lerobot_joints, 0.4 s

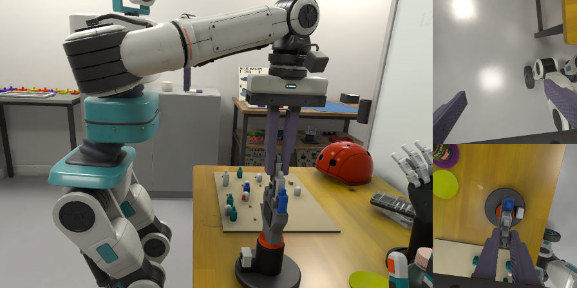R joints 83 76 -68 99 -89 105 -70, 416 -446 229, 0 0 -100, -100 -4 0, 17. L joints 107 102 -74 139 -66 113 -138, 220 380 275, 0 0 -100, 0 -100 0, 128. Torso joints 331. Base. Camera 265 -973 432, 7 95 -29, 100 -5 5
{"right_j1.pos": 82.7, "right_j2.pos": 76.5, "right_j3.pos": -68.2, "right_j4.pos": 99.0, "right_j5.pos": -89.2, "right_j6.pos": 104.9, "right_j7.pos": -69.9, "right_grip.pos": 13, "left_j1.pos": 106.6, "left_j2.pos": 101.9, "left_j3.pos": -73.7, "left_j4.pos": 139.3, "left_j5.pos": -66.3, "left_j6.pos": 113.3, "left_j7.pos": -138.1, "left_grip.pos": 100, "t1.pos": 330.6, "forward.pos": 0.0, "left.pos": 0.0, "turn_left.pos": 0.0}

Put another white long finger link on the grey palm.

{"right_j1.pos": 81.6, "right_j2.pos": 76.7, "right_j3.pos": -68.7, "right_j4.pos": 99.3, "right_j5.pos": -89.6, "right_j6.pos": 103.5, "right_j7.pos": -69.9, "right_grip.pos": 0, "left_j1.pos": 106.6, "left_j2.pos": 101.9, "left_j3.pos": -73.7, "left_j4.pos": 139.3, "left_j5.pos": -66.3, "left_j6.pos": 113.3, "left_j7.pos": -138.1, "left_grip.pos": 100, "t1.pos": 330.6, "forward.pos": -0.2, "left.pos": 0.0, "turn_left.pos": 0.0}
